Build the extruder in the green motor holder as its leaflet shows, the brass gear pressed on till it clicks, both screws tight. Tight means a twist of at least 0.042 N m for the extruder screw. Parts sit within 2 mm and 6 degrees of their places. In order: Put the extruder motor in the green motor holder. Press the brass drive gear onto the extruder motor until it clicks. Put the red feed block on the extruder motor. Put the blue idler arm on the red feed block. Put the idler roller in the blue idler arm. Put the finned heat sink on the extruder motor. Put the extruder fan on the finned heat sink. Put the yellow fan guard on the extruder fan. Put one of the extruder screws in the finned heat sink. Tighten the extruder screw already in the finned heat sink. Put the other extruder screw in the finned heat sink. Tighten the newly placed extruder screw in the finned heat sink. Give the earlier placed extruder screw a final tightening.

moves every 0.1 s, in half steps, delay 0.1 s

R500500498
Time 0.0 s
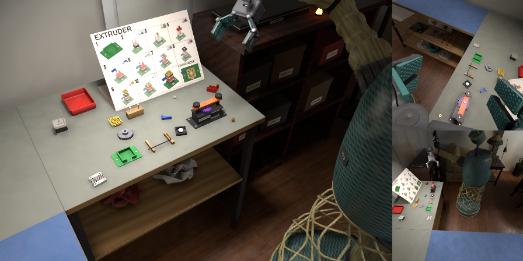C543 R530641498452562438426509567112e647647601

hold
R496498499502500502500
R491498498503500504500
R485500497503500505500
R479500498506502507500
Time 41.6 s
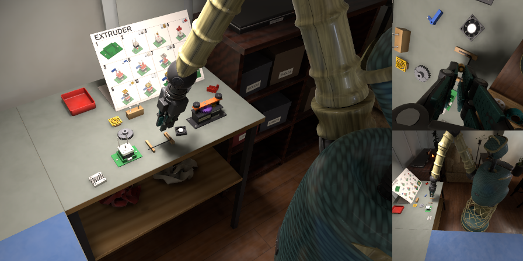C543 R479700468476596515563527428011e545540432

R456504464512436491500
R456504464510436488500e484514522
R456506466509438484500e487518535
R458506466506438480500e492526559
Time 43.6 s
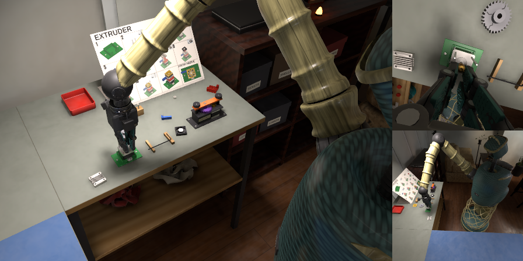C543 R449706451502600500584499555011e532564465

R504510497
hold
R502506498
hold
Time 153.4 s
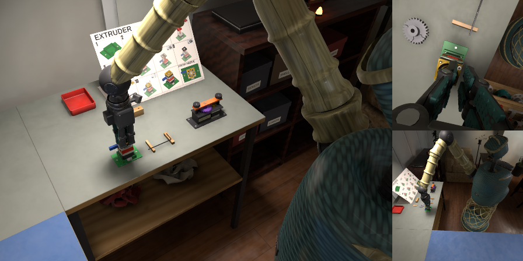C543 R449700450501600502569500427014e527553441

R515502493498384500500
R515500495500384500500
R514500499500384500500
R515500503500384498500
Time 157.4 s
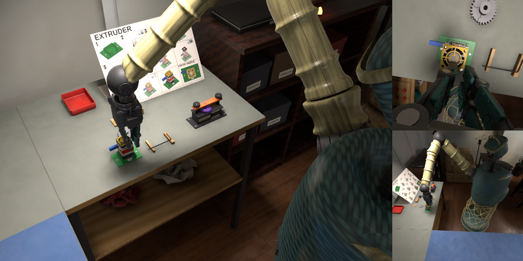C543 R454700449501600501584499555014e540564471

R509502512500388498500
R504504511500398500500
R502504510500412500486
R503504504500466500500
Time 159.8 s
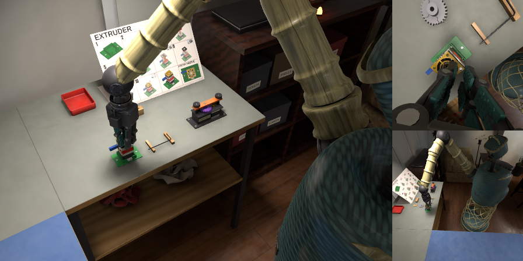C543 R451700449501600501597499477014e533557455

R517500503500382500500
R515500505500384498500
R512500508500384498500
R510502510500386500500
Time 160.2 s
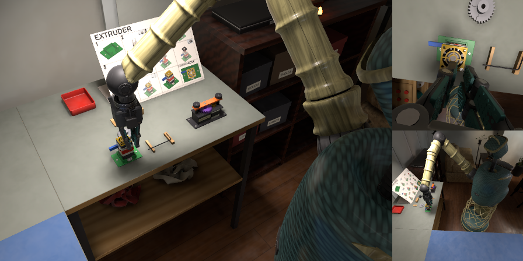C543 R454700449501600501579498561014e541566475

R509504512500388500500
R507504513500396500500
R504504511500408498500
R502504508500434498500
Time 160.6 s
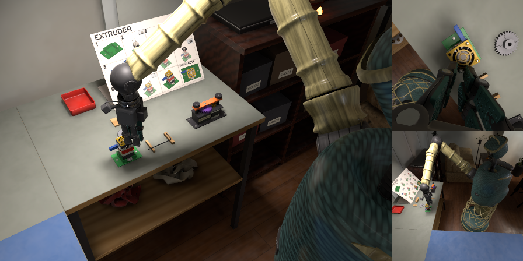C543 R455701452500600501519499598014e546574486

R501504504500470498500
R500504498500492500500
hold
hold
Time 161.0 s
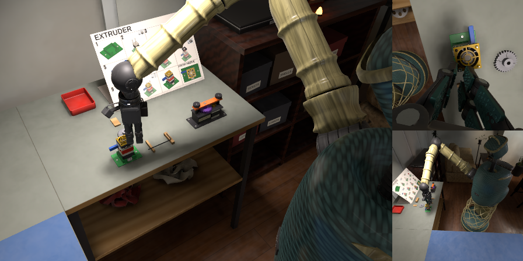C543 R456701453500600501488499599014e548579491

R500504500500502498500
R499504496500520498493
R498504492500552498493
R499504486500582500492e482466461
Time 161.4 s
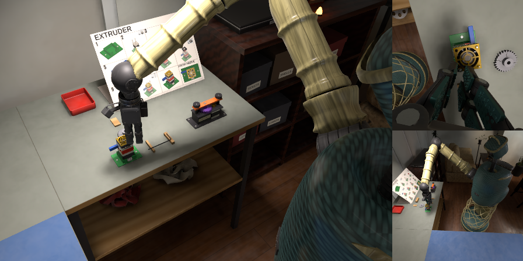C543 R456701453501600501499499600006e547576488

R497504484500602500500e475458448
R492504483498612500500
R488504484498616500500
R487504486500618500500
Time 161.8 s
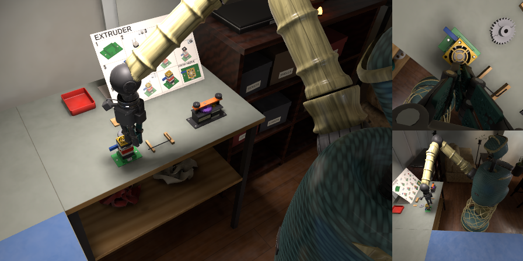C543 R455701450500600501568499573005e541566475

R483504489500620500500
R482506492500620500500
R481506496498618500500
R482506500498618500500
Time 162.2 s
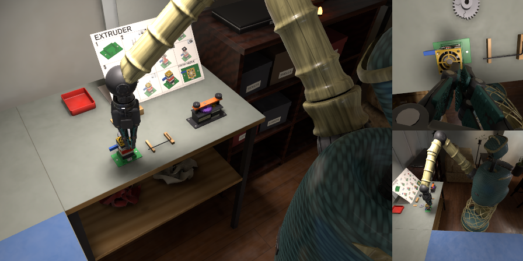C543 R452700449501600501600499494005e533557456

R482508502498620500500
R484508503500614502500
R487508505500598502500
R490506502498556502510
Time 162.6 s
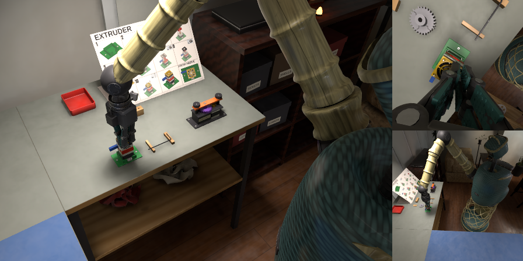C543 R450700450501600501569500427005e527553442

R497504496498490502508
R504502491498434500500
R508502490500400500500
R512502491500386500500
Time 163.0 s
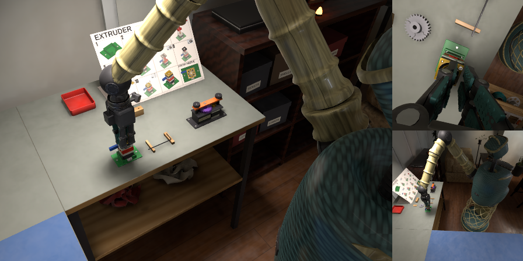C543 R449700450501600501575500434014e529554446

R515502493500384500500
R516502499500384500500
R517500503500382498500
R515500505500384498500
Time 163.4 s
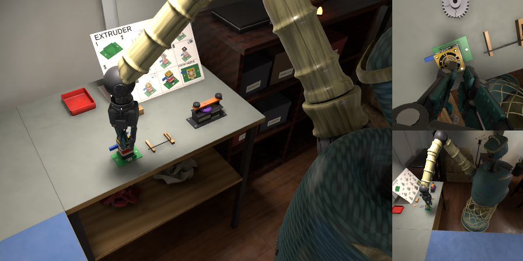C543 R452700449501600501599499516014e537561466

R512500508500384498500
R510502510500384500500
R508504511498386500500
R509504512500394498500
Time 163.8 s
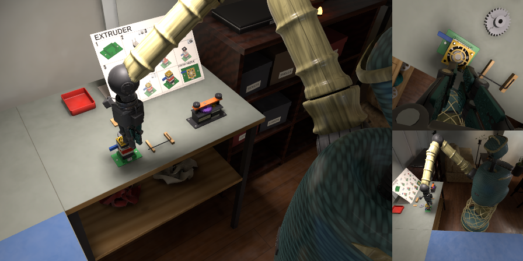C543 R455701451500600501550499586014e545572484

R504504511500406498500
R501504506500438500486
R500504498500502500500
R498504490500560498500
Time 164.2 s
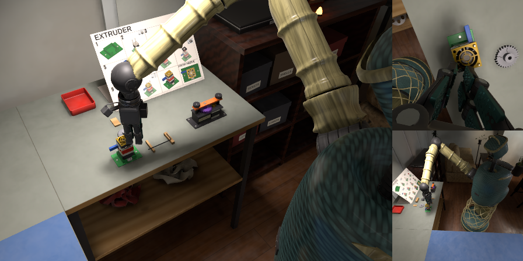C543 R456701453500600501497499600006e548577490

R495504485500592498500e476460452
R493504485500604500500e474456442
R491504486500608500500
R487504486500610500500
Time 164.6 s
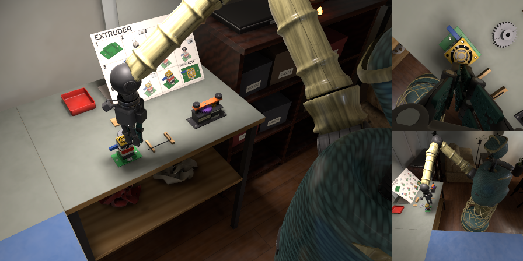C543 R455701451501600501552499585005e544571482

R485506489500610500500
R484506491500610500500
R483506495500610500500
R483506497500604502500
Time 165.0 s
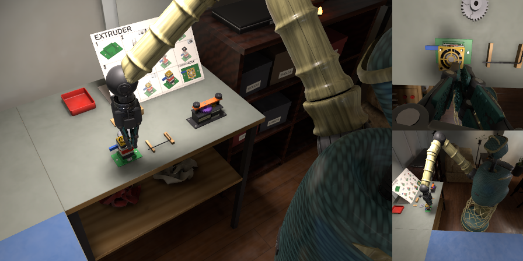C543 R453701449501600501599498511006e535559461

R485506499500592502500
R488506500500570502510
R492506500498536500508
R496506499498512500500
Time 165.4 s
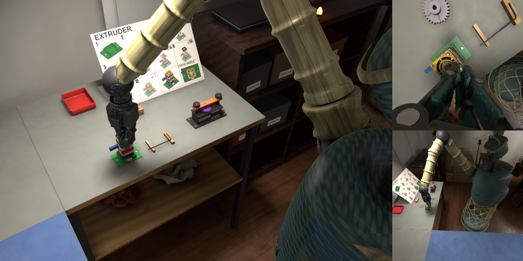C543 R450700449501600501589500454008e530555450

hold
hold
hold
hold
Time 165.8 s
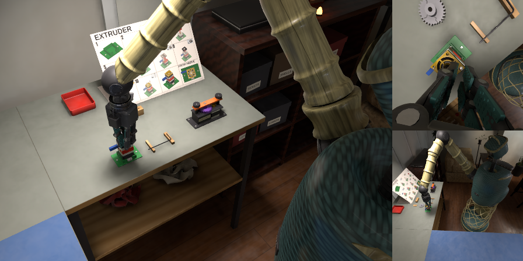C543 R450700449501600501588500453013e530555449

R498486500
R498462502
R496444511503496504500
R497444525504490507500
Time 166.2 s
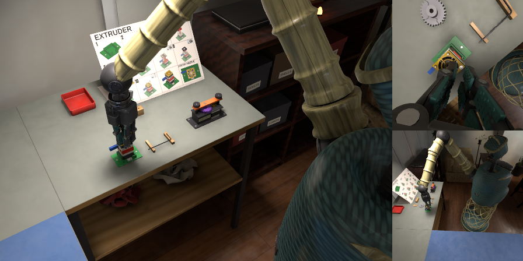C543 R450695450501600501588500453014e535552449

R493474544506484511500
R491508565507478515510
R488530580509472512500
R488536588508468509500
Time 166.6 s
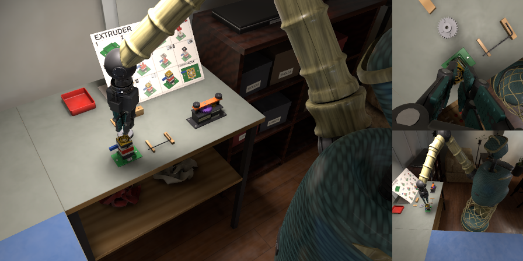C543 R449691459493600504593508464017e540552454

R489538594504466501500
R491540594501464494500
R491536584498468488500
R492530569497474486500
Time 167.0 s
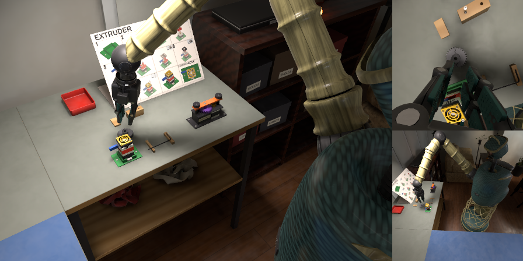C543 R446699478491599504599510489024e541563471

R494520550498480488500
R497514533498488492500
R499508516499494496500
hold
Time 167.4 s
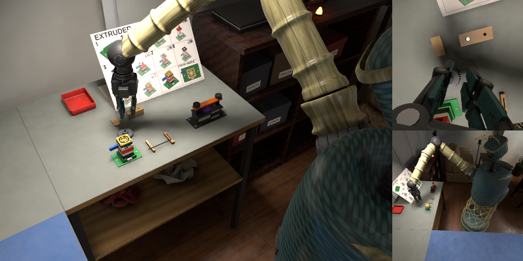C543 R445705491500600500600500504024e540575482

R500498498500500500500
hold
R500500500
R498506511
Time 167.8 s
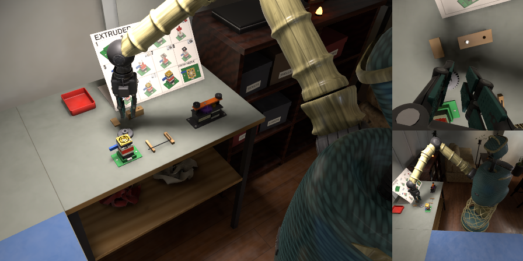C543 R445705491500600500600500505024e540575483

R497512523
R499518533
R498520537
R499518533
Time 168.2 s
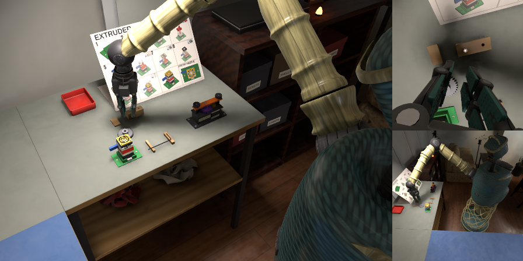C543 R445708497500600500600500505024e539579486

R499514523
R500506510
R500500502
R500498500
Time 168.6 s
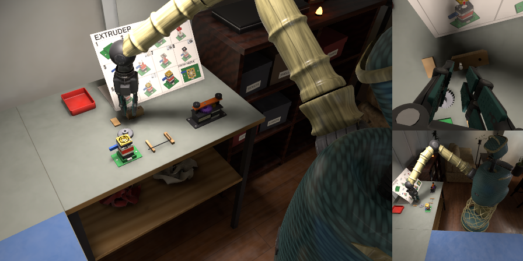C543 R444711501500600500600500505024e538581487

hold
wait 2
R500498498
R499496496
hold
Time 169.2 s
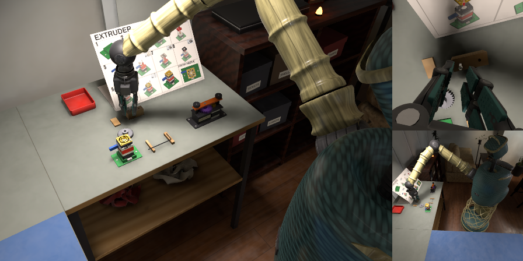C543 R444710501500600500600500505024e538580487

hold
hold
R500500500500500500476
hold
hold
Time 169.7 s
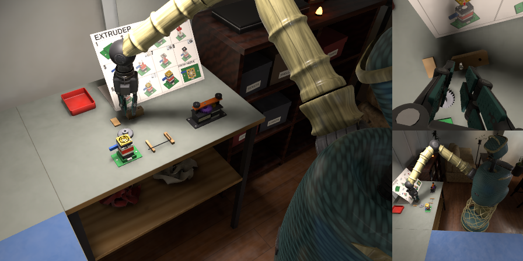C543 R444710501500600500600500505006e538580487

hold
hold
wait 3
R500478498
R499458496
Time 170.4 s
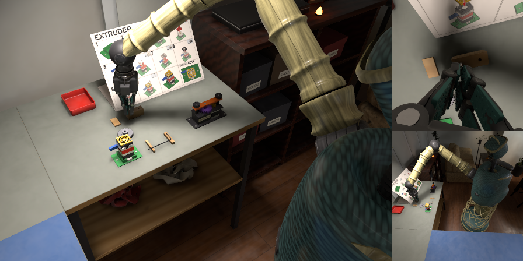C543 R444710501500600500600500505006e538580487

R502444489500498500500
R504444479500494500500
R504456460500490500500
R508468439502484498500e511476485
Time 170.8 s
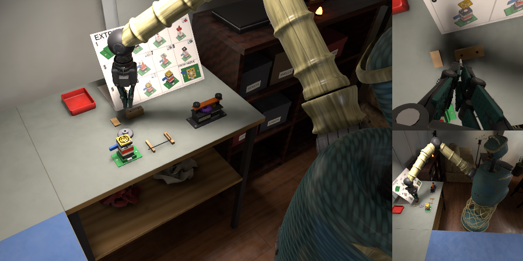C543 R445698496499600500600501509006e544574484

R509470418502480498500
R509466406500478500500
R510466400500476500500
R512466399500474498500
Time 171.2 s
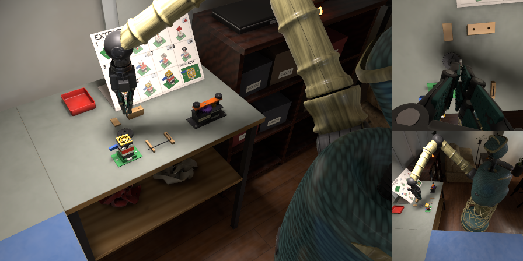C543 R446692480500600501597500523006e545569480

R512466399500474498500
R512466399498476498500
R510466402498476498500
R509470408500478498500
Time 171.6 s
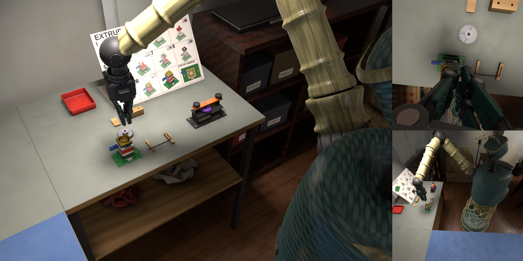C543 R449684456500600501590499543006e547560472

R509486418500480498500
R508502433498484500500
R504520458498490500500
R501530484
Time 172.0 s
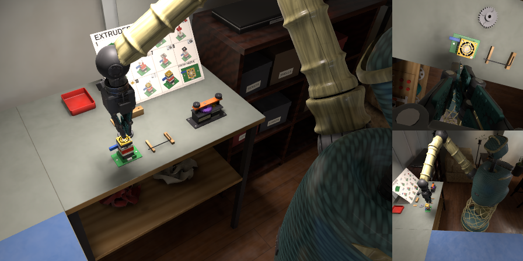C543 R450683442500600501585499553006e545558467

R501522494500498498500
hold
R502498500
R500500500
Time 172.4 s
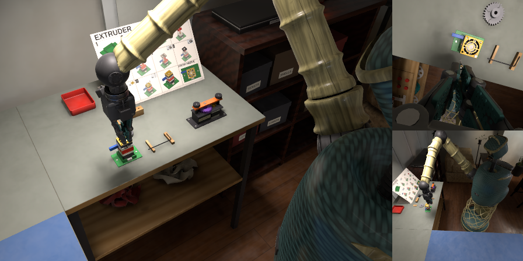C543 R450686441501600501584498554006e543559467

hold
hold
hold
R500500500
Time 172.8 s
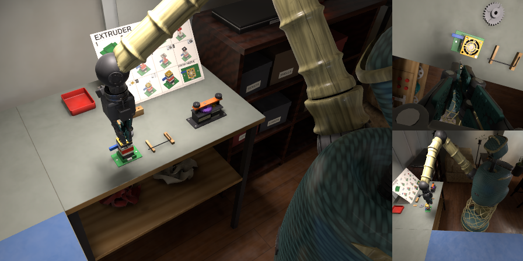C543 R450687441501600501584498554006e542559467

hold
hold
hold
R492504512496500501500
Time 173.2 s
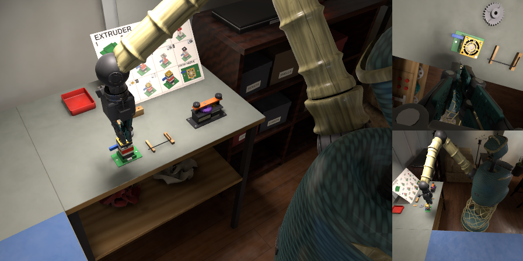C543 R450687441501600501584498554006e542559467

R486508523494500501500
R488512521
R495512507
R500512498
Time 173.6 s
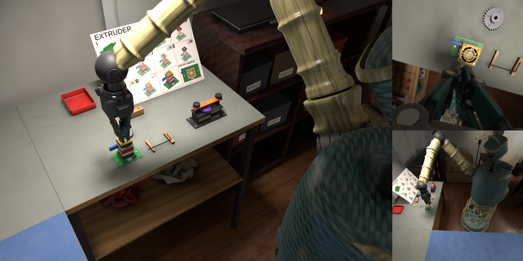C543 R448689445501600498584500554006e542562471

R501514496
hold
hold
hold
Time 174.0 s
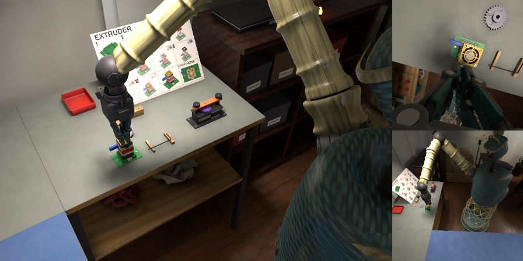C543 R448691445501600498584500554006e541563470

hold
R500500500
R500508500
R500518500
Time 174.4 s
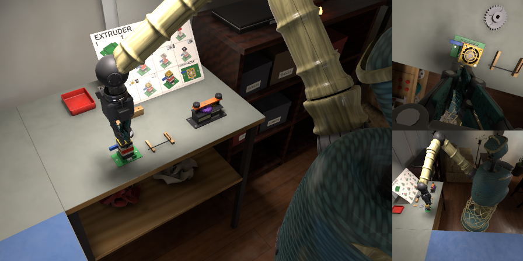C543 R448692445501600498584500554006e540563470

R500520500
hold
hold
hold
